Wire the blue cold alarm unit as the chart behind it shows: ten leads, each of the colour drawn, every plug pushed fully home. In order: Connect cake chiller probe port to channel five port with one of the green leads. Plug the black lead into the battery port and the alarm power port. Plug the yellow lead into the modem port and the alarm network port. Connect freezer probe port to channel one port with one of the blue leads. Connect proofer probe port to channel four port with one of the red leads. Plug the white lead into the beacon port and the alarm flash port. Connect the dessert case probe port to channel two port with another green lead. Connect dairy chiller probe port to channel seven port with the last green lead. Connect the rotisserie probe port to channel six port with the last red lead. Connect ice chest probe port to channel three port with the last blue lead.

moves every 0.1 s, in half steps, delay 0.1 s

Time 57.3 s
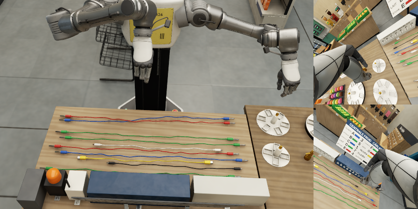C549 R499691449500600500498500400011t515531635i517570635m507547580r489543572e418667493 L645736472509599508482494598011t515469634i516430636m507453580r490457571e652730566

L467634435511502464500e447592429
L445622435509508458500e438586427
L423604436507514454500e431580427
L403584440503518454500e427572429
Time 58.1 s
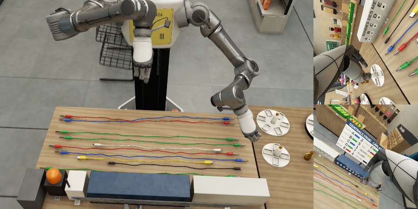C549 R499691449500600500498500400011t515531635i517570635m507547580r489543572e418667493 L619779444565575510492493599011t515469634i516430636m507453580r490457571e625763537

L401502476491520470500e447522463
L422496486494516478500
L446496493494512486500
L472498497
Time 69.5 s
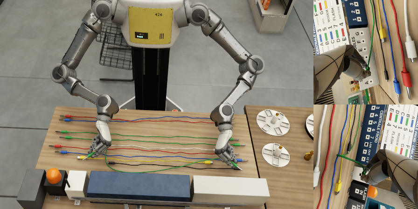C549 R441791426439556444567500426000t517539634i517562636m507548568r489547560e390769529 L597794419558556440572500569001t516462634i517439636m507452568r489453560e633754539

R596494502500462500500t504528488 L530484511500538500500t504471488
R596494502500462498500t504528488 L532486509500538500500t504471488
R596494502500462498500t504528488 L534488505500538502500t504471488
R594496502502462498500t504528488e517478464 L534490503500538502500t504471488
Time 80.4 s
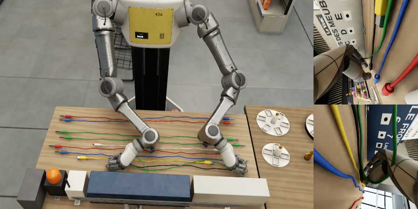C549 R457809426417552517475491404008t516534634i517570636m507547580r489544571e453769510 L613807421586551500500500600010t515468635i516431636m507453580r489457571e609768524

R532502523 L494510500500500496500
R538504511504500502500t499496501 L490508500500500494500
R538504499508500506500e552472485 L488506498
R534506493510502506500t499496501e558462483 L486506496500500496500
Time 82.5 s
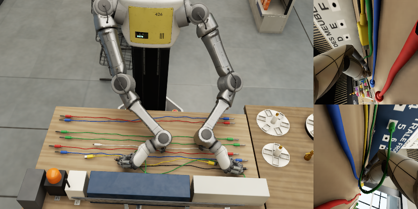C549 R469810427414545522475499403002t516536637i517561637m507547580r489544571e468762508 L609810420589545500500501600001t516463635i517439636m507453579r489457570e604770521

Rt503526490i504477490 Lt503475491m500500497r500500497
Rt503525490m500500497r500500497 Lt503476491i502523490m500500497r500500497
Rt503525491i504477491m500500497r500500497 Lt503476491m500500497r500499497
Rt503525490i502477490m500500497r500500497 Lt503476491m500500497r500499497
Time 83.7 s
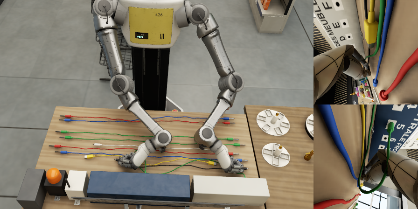C549 R469809427414545522475500403000t516538635i518560636m507548569r489546561e465763507 L610808420589545500500501600000t517461635i520440637m507452568r489454561e606769522

R494446510500476498500t503525491i503477490 L449436535500522500500t501486496i501514495
R482450506500472500500t503524491 L423454548500524500500t502484495i503516494
R462462505500472502500t503524491i495478490 L411470552500524500500t502482493i503518493
R448476505500472500500t503524491 L407482550500526498500t502479493i503520493
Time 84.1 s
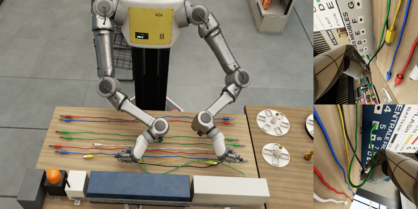C549 R469799427412546508491500400000t517539635i523560637m507548568r489546560e448766506 L602794424588546487514500599000t516462636i517439637m507451567r489454560e614766526

R444484505500472500500t503524491 L405488548500526498500t503478492i504521491e496510510
R442486503500472502500t503524491i504476490 L403490544500526500500t503476491i505524490e488510502
R442488503500472500500t503524491 L401492538500526500500t503476491e480514496
R440492503500472500500t503524491 L399496532500524500500t503476491e472516491
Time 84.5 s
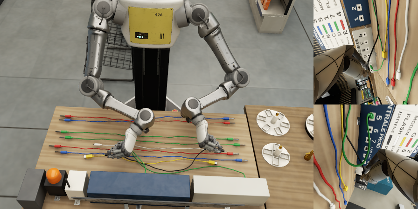C549 R457793427412545486516500401000t517539635i517561636m507548568r489546560e426768509 L579789435583545468536501593000t516462635i517440636m507451567r489454560e614769529

R438492503500470500500t503524491 L397496526500524500500t503476491
R438494503500470500500t503524491 L396494522500526500500t503476491
R440494503500472500500t503524491 L396496518500526500500t503476491
R440494503500472500500t503524491 L398498516500526500500t503476491e462508477
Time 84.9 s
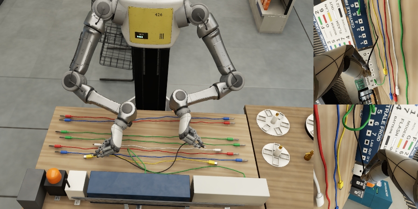C549 R444792427417545466538500407000t517539635i517561636m507548568r489546560e404766515 L557788440575545452553501585000t516462635i517440636m507451567r489454560e607772527

R440494503500472500500t503524491 L400498514500526500500t503476491e461504475
R440494501500472500500t503524491 L398496510500528500500t503476491e459504475
R440496501500470500500t502524491 L398498510500528500500t503476491e455504475
R440496501500470498500t502524491 L400498508500526502500t503476491e455502475
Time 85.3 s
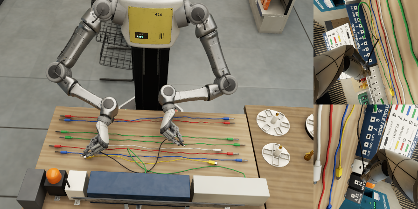C549 R431791426426545450557500418000t517539635i517561636m507548568r489546560e385759524 L533788442565545438569500572000t516462635i517440636m507451567r489454560e598774522

R440494501500470498500t502524491 L400500506500526502500t503476491e453500475
R438496501498472500500t502524491 L400498502500528500500t503476491e453498473
R440496501498472500500t502524491 L402500500500528500500t503476491e453496473
R440496501500470500500t502524491 L402498498500526502500t503476491e451492471
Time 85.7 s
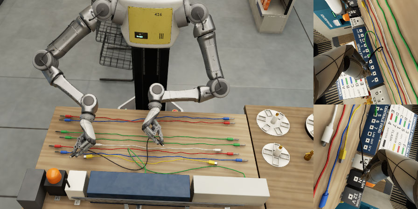C549 R420790426438545436572500430000t517539635i517561636m507548568r489546560e369749534 L513788443553545428581500559000t516461635i517440636m507451567r489454560e588775517

R440494499500470498500t502524491 L402498496502526502500t503476491
R440496499500470498500t502524491 L404498490502528500500t503476491
R440496497500470500500t502524491 L404498484500528500500t503476491
R440496497500470500500t502524491 L408498478500528502500t503476491e451476469
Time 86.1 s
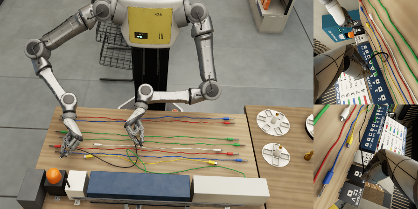C549 R406790425456545422587499450000t517539635i517561636m507548568r489546560e359742545 L487788441536545418592499540000t516461635i517440636m507451567r489454560e576773511

R438498497500470500500t502524491 L409498472500528502500t503476491e451470465
R438500495500472500500t502524491 L413498462500528502500t503476491e451466465
R440502495500472500500t502524491 L417498450500528502500t503476491
R446502491500470500500t502524491 L425500446500526502500t503476491
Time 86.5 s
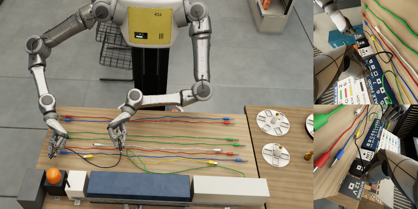C549 R395789424472545415595500469000t517539635i517561636m507548568r489546560e358745553 L468788436521544413597499523000t516461635i517440636m507451567r489454560e565767504

R452506487500470500500t502524491 L435504445502528502500t503476491
R466508485500474500500t502524491 L451510449502524502500t502476491
R484512482500482500500t502524491 L473516455500518502500t502476491
R498510484500490500500t502524491 L489518466500512502500t502476491
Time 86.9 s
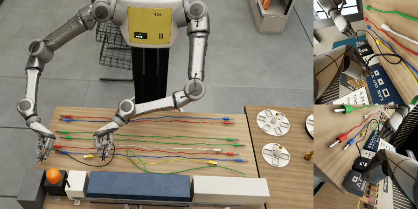C549 R383792421493545411600500493000t517539635i517561636m507548568r489546560e360749550 L450790423502545411600499502000t516462635i517440636m507451567r489454560e555760499

R502506492t502524491 L502514476t502476491
R502502498t502524491 L504508488t502476491
Rt502524491 Lt502476491
Rt502524491 L504498502t502476491
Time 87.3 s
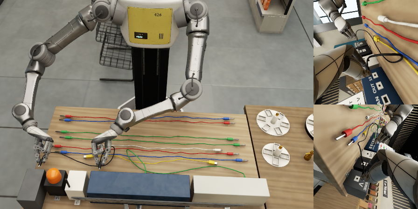C549 R382794418498545411600500497000t517539635i517561636m507548568r489546560e363750546 L448793417498545411600500497000t516462635i517440636m507451567r489454560e551760499

Rt501524491 Lt502476491
Rt501524491 Lt502476491
Rt501524491 Lt502476491
R504496502t501524491 Lt502476491
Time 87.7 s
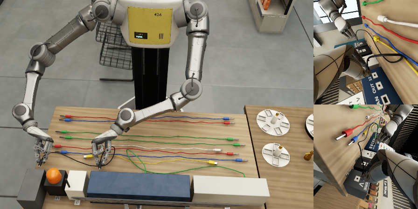C549 R382794418497546411600500497000t517539635i517561636m507548568r489546560e363750546 L448794417497545411600500497000t516462635i517440636m507451567r489454560e551760499

R506496502t501524491 L506498500t502476491
Rt501524491 Lt502476491
Rt501524491 Lt502476491
Rt501524491 Lt502476491
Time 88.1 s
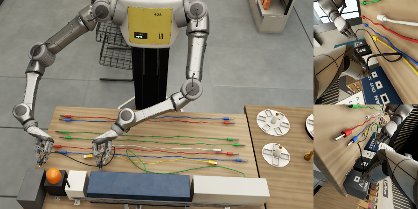C549 R383794418497546411600500497000t517539635i517561636m507548568r489546560e363750546 L448794416497545411600500497000t516462635i517440636m507451567r489454560e552760499

Rt501524491 Lt502476491
Rt501525490i504475489 Lt503475491m500500501
R502506498t503533485i507467484 L502506498t504467486i507532484
R502520492t503535484i506466482 L502518492t504466485i507533483
R502524486t503534484 L502524488t504466485
R502522484t503534484 L504522486t504466485
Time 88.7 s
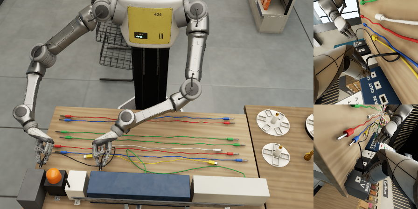C549 R383795418498546411600500497000t517539635i518561637m507548568r489546560e365752544 L448795416498545411600500497000t517461635i517440636m507451568r489454560e551761499

R502514486t503535484 L502514486t504466485
R502502488t503535484 L502504486t504466485
R502496490t503535484 L502498490t504466485
R502498492t503535484i506466483 L502496494t504466485
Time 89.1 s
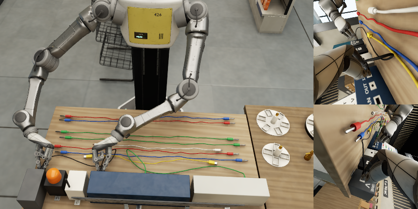C549 R383800413498545411600499497000t517539635i518560636m507548568r489546560e368754540 L448800412498545411600500497000t517461635i517440636m507451568r489454560e547762501

R502498494t503535484 L502496494t504466485
R502496494t503535484 L504498492t504466485
R502496494t503535484 Lt504466485
Rt503535484 Lt504466485
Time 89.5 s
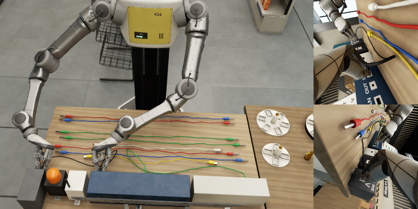C549 R383800412498546411600500497000t517539635i518561637m507548568r489546560e369754538 L448799410497545411600500497000t517461635i517440636m507451568r489454560e546761501

Rt503535484 Lt504466485
Rt503535484 Lt504466485
Rt503535484 Lt504466485
R502496494498500510500t503534484 L504496492498500490500t504466485
R502496492498500522500t503534484 L504496490498500478500t504466485
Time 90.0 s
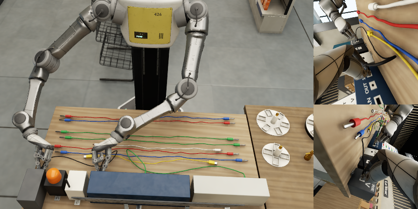C549 R383800412498546411600500497000t517539635i518561637m507548568r489546560e369754538 L448800410497545411600500497000t517461635i517440636m507451568r489454560e546761501

R500496490500500512500t503534484 L506496486500498488500t504466485
R498496490500500488500t503534484 L508498484500498512500t504466485
R498496492500502482500t503534485 L510500490500500518500t504466485
R500498496t502531487i505468485 L510502494t504469487i506530486
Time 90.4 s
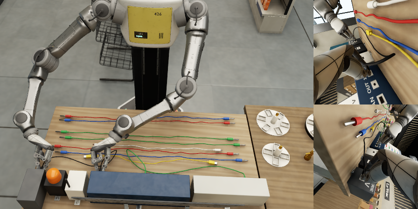C549 R383799411496545411600504498000t517540635i518561637m507548568r489546560e369753537 L448799410499545411600496497000t517461635i517440636m507451568r489454560e545759499

R500498498t501514496i502485495 L506500496t501485496i502514495
Rt500500499i500501500 Lt500501500i500500499
Rt500500499 Li500500499
Rt500500499 Li500499500
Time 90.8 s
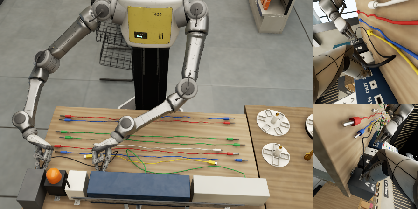C549 R383799411497546411600500497000t516539635i518562637m507548568r489546560e370753537 L448799410497545411600500497001t516462635i517439636m507451568r489454560e546761500

Rt500499500i500500499 Lt500500499
Rt500499500i500501499 Lt500501499i500499500
Rt499495500i499505499m500500502r500499502 Lt499504499i499495499m500501502r500501502
Rt499494500i498506499r500498505 Lt499505499i499493499m500500502r500501505
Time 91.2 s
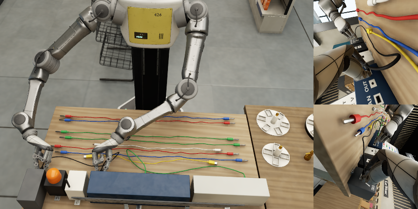C549 R382799410497546411600500497003t516537635i518564636m507548568r489546560e370753537 L449799409498545411600500497004t516464635i517438636m507451568r489454560e546761500

Rt500497500i499504500m500499507r500499506 L502498502t499502500i499495500m500501504r500501506
Rt500501500i499500500m500499504r500499506 Lt500499500i500499500m500502508r500501506
R504498508i500498500m500499507r500499506 L502498508r500501505
R504500516m500500506 L502498516m500499504r500501504
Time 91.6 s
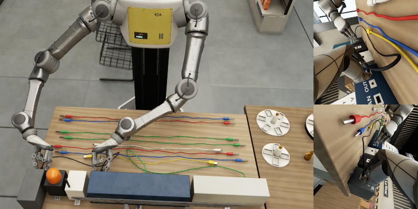C549 R382799411497545411600500497009t516533635i517569636m507547573r489544567e370753537 L449799409497545411600500497009t516467634i516432636m507453573r489455567e546761500

R502500520m500500506 L502500520t500499500m500500502e504502500
R502498520m500500502r500500501 L500500520m500500502r500501502
R502498514m500500501 L500500514m500500502
L502500508m500500502
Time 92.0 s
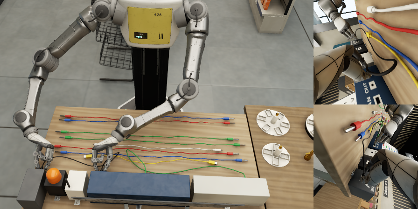C549 R383800413497545411600500497006t516534635i517567636m507547580r489543571e368754541 L449800412497545411600500497007t516466634i517433636m507453578r489456571e548762500

R502498502
hold
hold
L502496502
R502494502t500502500i500499500 L502494502t500499500
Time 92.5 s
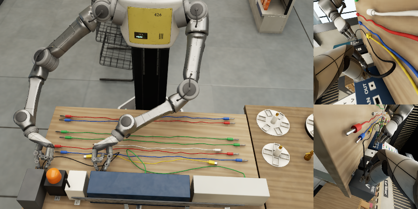C549 R383800414497545411600500497006t516534635i517567636m507547580r489543571e368754541 L448800413497545411600500497006t516466634i517433635m507453580r489457572e548762501

Rt501505500i501495500 Lt500496500i500504500
Rt501506500i501494500 Lt501495500i501505500
R502496504t501506500i500494500 Lt501495500i501505500
Rt501506500i500494500 Lt500501500i501505500
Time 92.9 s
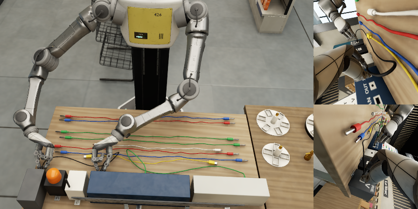C549 R383800414497545411600500497000t516538635i517563636m507547580r489543571e367754541 L448800413497545411600500497002t516463635i517436636m507453580r489457572e548762500

Rt500502500i500496500 Li500505500
Rt500505498i501494498r500500499 Li500505500
Rt501509496i502490496m500500497r500500497 Lt500498500
Rt501513496i502488496 Lt501492498i501505498m500500499r500499499
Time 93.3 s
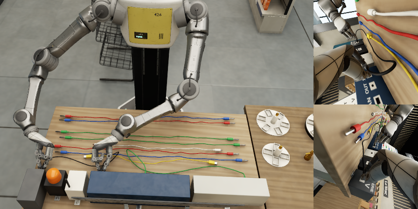C549 R383800415497545411600500497000t517540635i517560636m507547580r489543571e367754541 L448800413497545411600500497000t516464635i518441636m507453580r489457572e548762500

Rt501514496i502487496m500500496r500500497 Lt501490497i501505497m500500496r500500497
Rt501513496m500500497r500500497 Lt501489497i501507497
Rt501513496m500500497r500500497 Lt501490498i501508498m500500496r500500497
Rt501512496i502488496m500500497r500500497 Lt501491498m500500497r500500497
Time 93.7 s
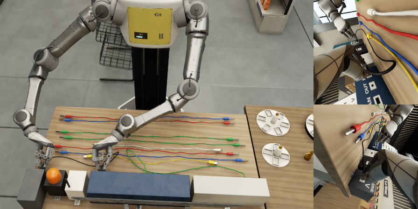C549 R383800415497545411600500497000t517541635i517559636m507547575r489544567e367754541 L449800413497545411600500497000t517461634i518442635m507453577r489457569e548762500

Rt501509497i501492497m500500497r500501497 Lt501491498m500500497r500500497
Rt501509497m500500497 Lt501490497i502510496m500500497r500499497
Rt501509497m500501497 Lt501489497i502511496m500500497r500499497
R502498498r500501499 L504498498t501489497m500500497r500499497
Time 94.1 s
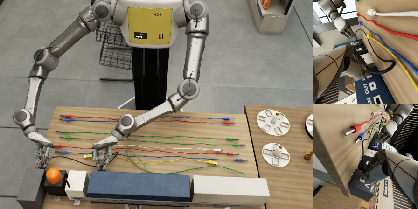C549 R383800415497545411600500497000t517541635i517560636m507547572r489544563e367754541 L448800413497545411600500497000t517461635i518442636m507453573r489456565e548762500

R502498494 L504498494t501491498i501508498m500499497r500499497
R502498492500500510500t501510497i502490497 L502500490500500490500t501490497i501510497
R504498488501500526500t501512497i502488496r500501499 L502500486499500474500t501489497m500499498r500499498
R504500486501500534500t501513496i502487495m500500499 L502498484499498466500t501490497i502509497m500500501r500499500
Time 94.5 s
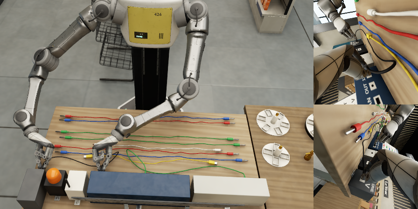C549 R383800414496545411600503497000t517541635i517560636m507548570r489545562e367753541 L448800413498545411600497497000t517461635i518442636m507452569r489455562e548760499

R504500484501500536500t501512496i502488496r500501499 L504500482499498464500t501491497m500500502r500500502
R502498480500500516500t501509497i502491497m500500501r500500501 L506500480500500484500t501490497m500501503
R500498482500500486500t501510497i502490497r500499502 L510498478500500514500t501490498i501509497m500500503r500501503
R498498484499500468500t501509497i501490497m500499502 L513500476501498532500t501491498
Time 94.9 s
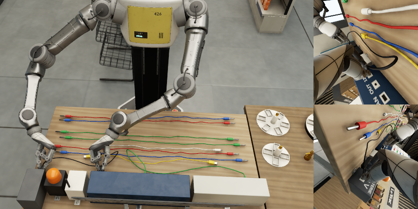C549 R383800413486544411597524497000t517542635i518560636m507548569r489546561e365748539 L448800412507543410597477497000t517461635i519443636m507452570r489454562e543750494

R496498482497500464500m500499502r500499502 L513502474501498536500
R498498482497500474500t501510497 L512504478501500524500
L510504480498500510500
R500500482498502498500
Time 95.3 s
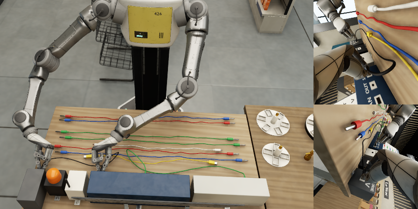C549 R382800413497546411600502498000t517542634i518560636m507547572r489545564e370753537 L448800411498546411600498497000t517460635i518442636m507452573r489455565e546760499

hold
Rt501509498m500500501r500500501 L510500482
R502498488 L508500488500498500500
R504500498 L504500498t501491497m500501501
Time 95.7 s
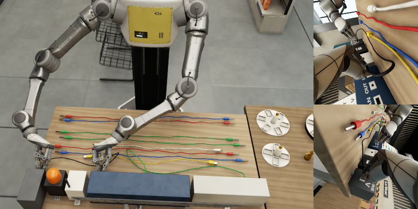C549 R382800413498546411600500497000t517542635i518560636m507547572r489545565e370754537 L448800411497545411600500496000t517460635i518442636m507452573r489455565e546761500

R504500502t500506498i500493498m500500502r500499501 L502500502t500494498i500507498m500501502r500500501
Rt499499499i499502499m500500504r500499503 Lt499501499i499498499m500501504r500501504
Rt499492499i499510499m500500506r500499505 L504498500t498508500i498489500m500500506r500501506
Rt499490499i499512499m500500505r500499505 Lt498509500i498487500
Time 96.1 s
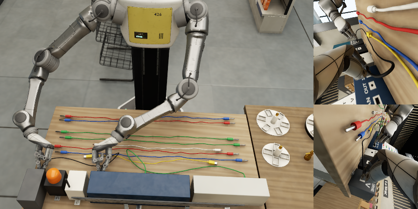C549 R383800413497545411600500497000t517540635i517559636m507547575r489544566e369754539 L448800411497545411600500497000t517460635i517441636m507453575r489456566e547762500

Rt499490500i499511500 Lt499508500i499488499
Rt499495500i499505500 Li500495499
Rt500499500i500501500 Lt500501500i500499500
Li500501500
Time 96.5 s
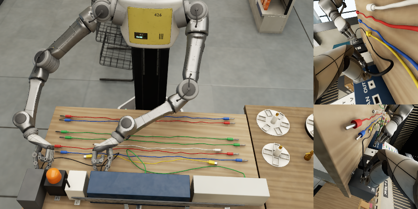C549 R383800412497545411600500497013t515530634i516571635m507547580r489543571e369754539 L449800411498545411600500497013t515469634i516428635m507453580r489456571e547762500

R502492506 L502488508
R502486508 L502476514
R502478514500506500500 L503462528500494500500e518480484
R504468522502514498500 L507450546500486500500
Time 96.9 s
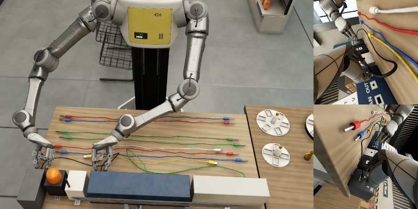C549 R383799413497545411600500497013t515530634i517571635m507547580r489543571e368753540 L448799412498545411600500497012t515470634i517429635m507453580r489456571e549761500

R507462530502520498500 L533456547502480502500
R509462536502528498500 L571472537502474502500
R521468536502530498500 L596486522502468502500
R537476531500530498500 L602492514502468502500
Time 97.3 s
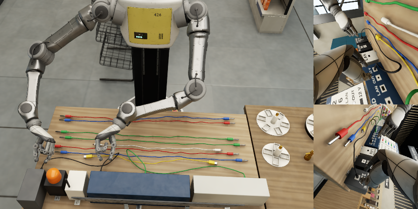C549 R383792419484547413598499481013t515530634i517571635m507547580r489543571e360749550 L456790421509546412599501511012t515470635i517429635m507453580r489456571e558760499

R549484525500532500500 L602496510502468502500e548518517
R554490519502532498500 L602498508502466500500e544514517
R556492515502532498500 L602498506502466500500
R554494513502532498500 L602498506502468502500
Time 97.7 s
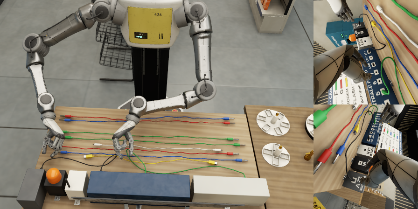C549 R392789425465548420591498459013t515530634i517571635m507547580r489543571e356740552 L479789424529548417594502534012t515470635i517429635m507453580r489456571e570765502

R554496513502532498500 L604500506502468502500
R554498511502530498500 L604500506502466500500e536512519
R556498509502532500500e531516447 L602498504500466500500e536508517
R556498509502532500500e539524445 L602500504500468500500e534508519
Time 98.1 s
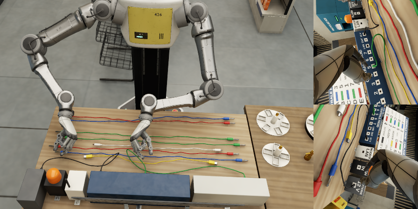C549 R403789428448550431578497438013t515530634i517571635m507547580r489543571e358736543 L502789425547551427583503555012t515470635i517429635m507453580r489456571e580768507

R556498509502532500500 L604500504502468502500e534508521
R556498507502532498500 L604502504502466502500e532506519
R558500507502532498500 L606502504502466500500
R556500505502532500500 L604502502502468500500
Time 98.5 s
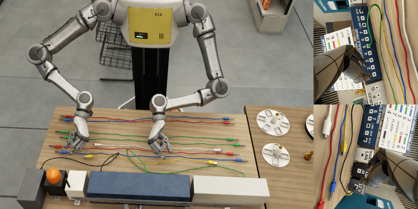C549 R414789430434552446561497421013t515530634i517571635m507547580r489543571e367742532 L524789426562552441568503573012t515470635i517429635m507453580r489456571e588770512

R556502505502532500500 L604504502502468500500
R556504507502534498500 L604504504502468502500
R554508505502534498500 L606506504502466502500e530498515
R552514505502532500500 L604508502502468500500e528494511
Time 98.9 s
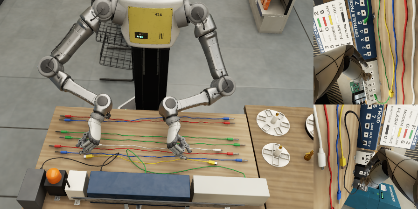C549 R424790431425554462544498410013t515530634i517571635m507547580r489543571e382752521 L544790427572553456551502586012t515470635i517429635m507453580r489456571e596771517

R540524503502532500500 L598514502502468500500e520498512
R526530499502532498500 L586520502502468502500e510502510
R514532500502526498500 L562528501502474502500
R506528500500518500500 L532536501502482500500
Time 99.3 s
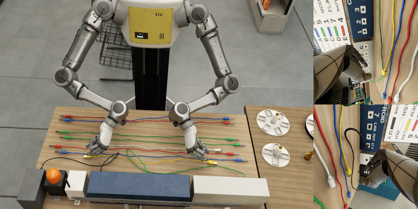C549 R433795433418555483520499402013t515530634i517571635m507547580r489543571e398760514 L567793428579555475529501596012t515470635i517429635m507453580r489456571e601770520

R500520502500510500500 L512532502500490498500
R498512502 L502522502
L498512502500500500500
hold
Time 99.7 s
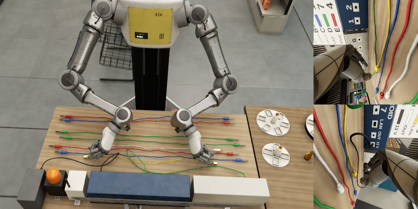C549 R434801433417556493508500400013t515530634i517571635m507547580r489543571e404763513 L574800428582556485517501598012t515470635i517429635m507453580r489456571e599772521

L500498502
hold
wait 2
R498500502 L498498502
R496500502 L496498502
